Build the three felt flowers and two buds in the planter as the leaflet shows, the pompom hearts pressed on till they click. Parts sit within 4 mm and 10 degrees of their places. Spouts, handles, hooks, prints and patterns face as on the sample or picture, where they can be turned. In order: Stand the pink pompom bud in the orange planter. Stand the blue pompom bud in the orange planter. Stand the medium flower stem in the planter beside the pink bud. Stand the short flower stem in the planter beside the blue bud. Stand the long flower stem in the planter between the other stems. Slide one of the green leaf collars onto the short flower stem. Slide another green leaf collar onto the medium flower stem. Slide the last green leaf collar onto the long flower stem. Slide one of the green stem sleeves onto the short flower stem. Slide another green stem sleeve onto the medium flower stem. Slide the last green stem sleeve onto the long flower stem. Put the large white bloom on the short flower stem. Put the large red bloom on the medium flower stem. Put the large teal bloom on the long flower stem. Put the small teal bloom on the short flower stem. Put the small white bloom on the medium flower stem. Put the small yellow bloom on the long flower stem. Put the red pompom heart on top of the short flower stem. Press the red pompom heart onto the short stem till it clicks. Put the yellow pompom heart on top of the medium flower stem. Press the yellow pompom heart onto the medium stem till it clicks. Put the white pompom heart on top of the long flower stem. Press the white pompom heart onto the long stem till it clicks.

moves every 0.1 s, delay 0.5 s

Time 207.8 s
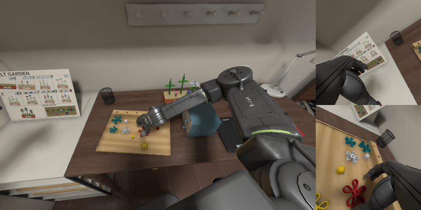C546 R479636336501600500428500570064t512501605i520577606m506578606r491534556l482533550e563558327 L384563295500600500535500406081t513510603i518411604m503410605r489410602l476412586e374537202 E479546

R501520499
R501519500500499501500
R501516500
R501512499
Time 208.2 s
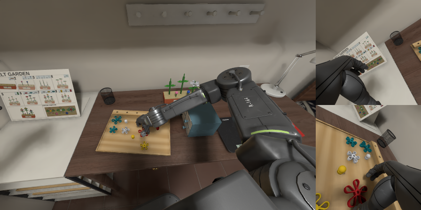C546 R479637336501600500428500570064t512501605i520577606m506578606r491534556l482533550e563558327 L384562295500600500535500406081t513510603i518411604m503410605r489410602l476412586e374537202 E479546

R501507499500500500500
hold
hold
hold
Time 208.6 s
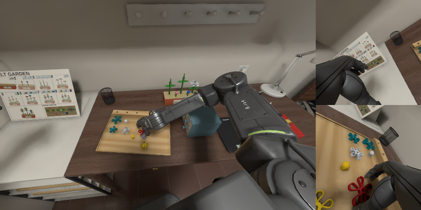C546 R479644336500600500428500569064t512501605i520577606m506578606r491534556l482533550e562563327 L384563295500600500535500406081t513510603i518411604m503410605r489410602l476412586e374537202 E479546

Ri500498500m499498500
Rt500506500i500496500m499495500
Rt500509500m500495500
Ri500496500m500495500
